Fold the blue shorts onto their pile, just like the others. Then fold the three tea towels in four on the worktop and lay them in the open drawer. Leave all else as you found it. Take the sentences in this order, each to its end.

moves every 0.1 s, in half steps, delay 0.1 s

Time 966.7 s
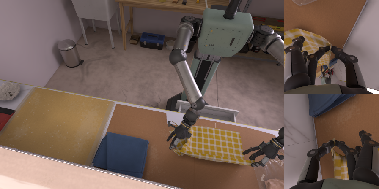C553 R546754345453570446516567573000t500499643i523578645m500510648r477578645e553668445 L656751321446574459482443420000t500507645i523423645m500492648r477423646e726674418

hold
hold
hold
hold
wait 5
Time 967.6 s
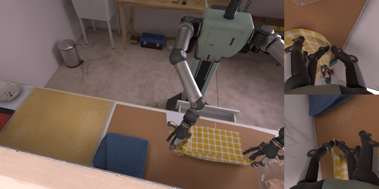C553 R546754345453570446516567573000t500499643i523578645m500510648r477578645e553668445 L656751321446574459482443420000t500507645i523423645m500492648r477423646e726674418

hold
hold
hold
hold
R497498505
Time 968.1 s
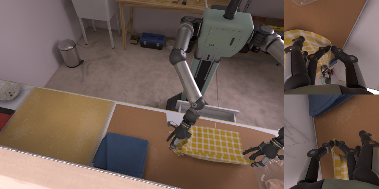C553 R546754345453570446516567573000t500499643i523578645m500510648r477578645e553668445 L656751321446574459482443420000t500507645i523423645m500492648r477423646e726674418

hold
hold
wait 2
R498494507 L502494508502500499500
R500488513503500497500 L503490512
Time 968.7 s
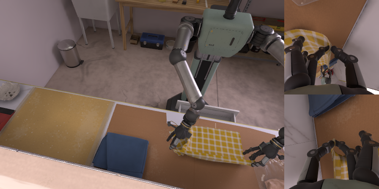C553 R547754345453570446516567573000t500499643i523578645m500510648r477578645e553667445 L656751321446574460482443420000t500507645i523423645m500492648r477423646e726674418

R499484517505498496500 L504486513504500499500
R500480521505498494500 L503484518506500498500
R503478524507496494500 L502482522508500498500
R502476529510496491500 L503480526508500498500
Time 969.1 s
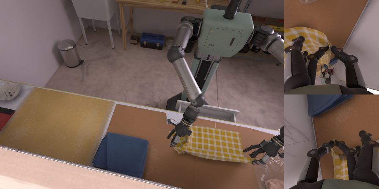C553 R547750349457574448517563576000t500499643i523578645m500510648r477578645e548663446 L656748325447576463481446418000t500507645i523423645m500492648r477423646e728672419

R505472532512496490500 L505478530510500497500e502476499
R506472536511494488500 L508478535512500497500
R508474541513494488500 L507478540512500497500
R508478548515494487500 L507482546512500497500
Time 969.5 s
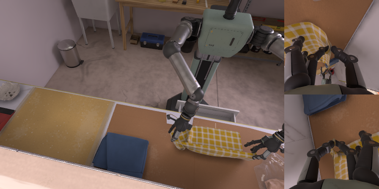C553 R549746355464580452519556581000t500499643i523578645m500510648r477578645e543659449 L658745330448579468481452414000t500506645i523423645m500492648r477423646e730668420

R510484549513494488500 L508488548512500499500
R510490549511494486500 L508492548512500499500
R511494551511494486500 L508496550510500497500
R510498555509496489500 L508498554508502498500t500478488m500535478
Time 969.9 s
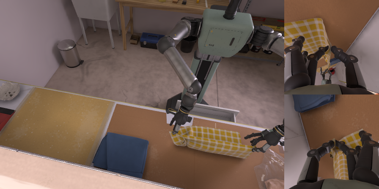C553 R551743365474587458519547586000t500499643i523578645m500510648r477578645e535654454 L660743340449582474480460410000t500507645i523423645m500492648r477423646e735665422

R511500559505496490500 L511500557506500498500t500483492i500501500m500528484r500501500
R514500561505496488500 L511500559506500498500t500488495m500521490
R514502561507496488500e468494526 L512502561506500498500
R511504559507496490500 L512504561506500500500i500499500r500499500
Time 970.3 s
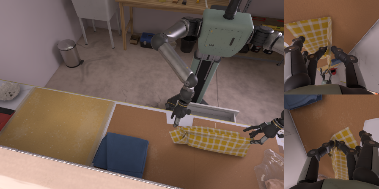C553 R554744379484591462520540589000t500499643i523578645m500510648r477578645e525653462 L662743354451584478480465409000t500507645i523424646m500492648r477424646e744664428

R511506559505496490500 L512506561506502500500
R511506559505496490500 L511506559506502498500
R511506557505496490500 L511504557504500499500
R512508555503496489500 L510506555
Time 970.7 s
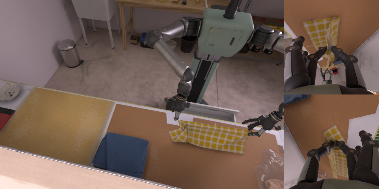C553 R557745390490593465520536591000t500499643i523578645m500510648r477578645e519653467 L665745365451585481479468408000t500507645i523423645m500491648r477423646e750664432

R512512555501496489500 L510512555
R509516554499496490500 L509516554501502502500
R509522554499498490500 L509522554
R509528554499498490500 L509528554499502502500
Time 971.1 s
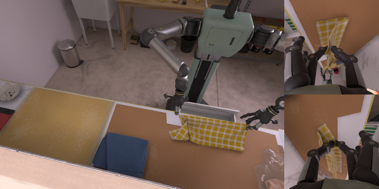C553 R559748401499594465520534592000t500499643i523578645m500510648r477578645e512655475 L667748377450585482479468408000t500507645i523423645m500491648r477423646e757666438

R511530551497496490500e473518535 L511530551e527510528
R509532552497496490500 L511532551499500504500e521510527
R510530549497496490500 L508532550
R510534547499496490500 L510534547499500502500
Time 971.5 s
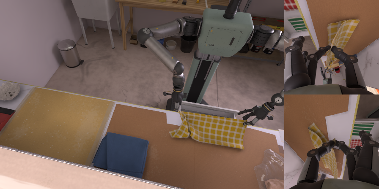C553 R562756413507593463520535592000t500499643i523578645m500510648r477578645e505661485 L670756389448583481480467408000t500507645i523423645m500491648r477423646e764670446

R507536544495496491500 L509532543495502504500
R506536542492496494500 L509534543491502505500
R508534541490498495500 L508534541491502505500
R507534538490498495500 L506532536491500505500
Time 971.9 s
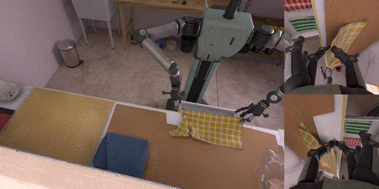C553 R564764422513590459520538590000t500499643i523578645m500510648r477578645e500668493 L671764398446581478479461410000t500507645i523423645m500491648r477423646e768674452

R505532532492498494500 L505532530491500505500
R505530526494498495500 L505530526493502504500
R504526522495498497500 L504524522494500502500
R503522518495498497500 L503520518494500502500
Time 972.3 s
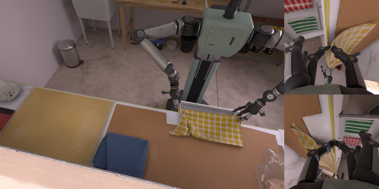C553 R565771427516588455520542589000t500499643i523578645m500510648r477578645e498673500 L672771403443578473480456413000t500507645i523423645m500491648r477423646e770676456

R502516514495498497500 L503516516
R501510510 L501510512497500503500
R500506506498500499500
L501500502
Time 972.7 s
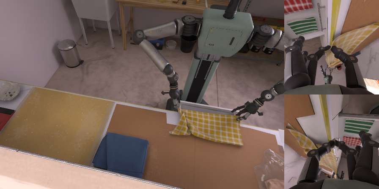C553 R565774429518587453520543588000t500499643i523578645m500510648r477578645e497675502 L673773405442577471481453414000t500507645i523423645m500491648r477423646e771677457

hold
R501498502
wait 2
R501498502
R502498501
hold
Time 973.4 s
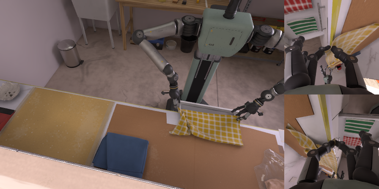C553 R565774429518586453520544588000t500499643i523578645m500510648r477578645e497676503 L673773405442576471481453414000t500507645i523423645m500491648r477423646e771677457

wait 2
Rt500516490i500502499m500466479r500503499
Rt500498498i500511495m500486491r500510495
Rt500479501i500520488m500511497r500518490
Rt500474502m500520499r500517489
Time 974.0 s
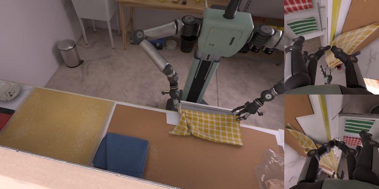C553 R566774429518586453520544588000t500498643i523581644m500510648r477581643e497676503 L673773405442576471481453414000t500507645i523423645m500491648r477423646e771677457

Rt500472502i500513491m500523500r500513491
Ri500509493m500515501r500510493
Rt500490500m500505500
Rt500497500
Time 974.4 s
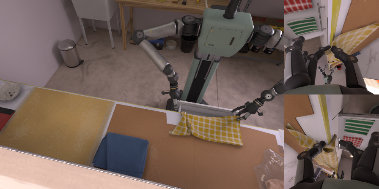C553 R566774429518586453520544588041t500472645i523601631m500530647r477600632e497676503 L673773405442576471481453414000t500507645i523423645m500491648r477423646e771677457

R501500502
Ri500502498r500501499
R501502504
hold
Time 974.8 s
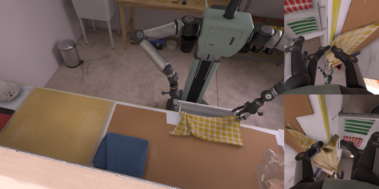C553 R566774429518586453520544588045t500468645i523601631m500531647r477601630e497676502 L673773405442576471481453414000t500507645i523423645m500491648r477423646e771677457

hold
R501500502
R501502504
hold
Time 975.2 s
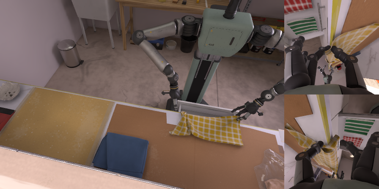C553 R566775429518586453520544588045t500468645i523601631m500531647r477601630e497676502 L673773405442576471481453414000t500507645i523423645m500491648r477423646e771677457

hold
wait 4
R499498502498498501500
R495498506496496501500
R494498508497494503500
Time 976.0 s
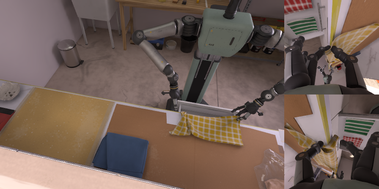C553 R566775430518586452519545587045t500468645i523601631m500531647r477601630e497676503 L673773405442576471481453414000t500507645i523423645m500491648r477423646e771677457

R492496509495492504500
R490494509493490504500
R487496512493488504500i500503497r500502498
R487494512491486505500
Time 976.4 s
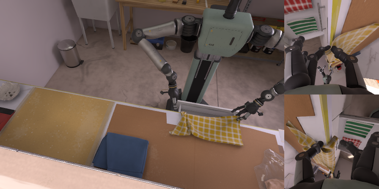C553 R563774432519584450510549586045t500468645i523601631m500531647r477601630e496676509 L673773405442576471481453414000t500507645i523423645m500491648r477423646e771677457

R486494510491486505500
R487496512491486505500
R487496512491486505500
R489496512491486505500
